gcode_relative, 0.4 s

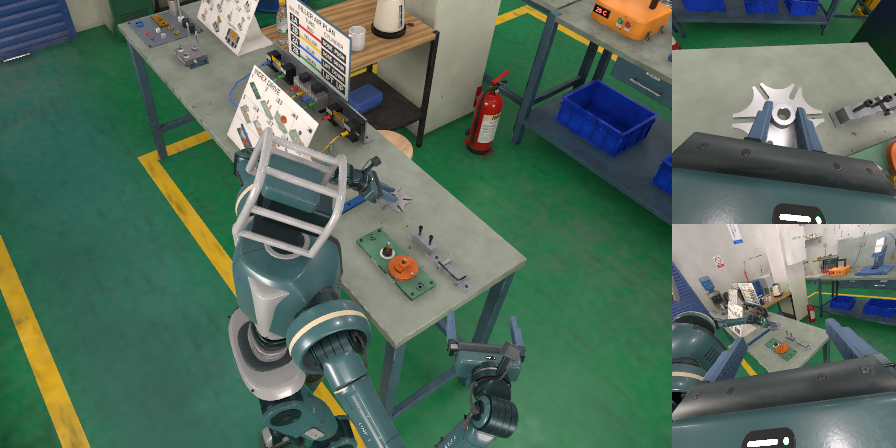R 316 -352 495, 44 89 -13, 89 -45 -1, 110. L 512 392 83, 80 -16 -58, -20 -98 -1, 31. Base. Camera -195 -826 1467, 26 62 -74, 93 -37 1

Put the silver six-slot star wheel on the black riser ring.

T2 G91 G1 X-48.8 Y-86.1 Z13.8 A0.0 B0.1 C-9.8 S0.4
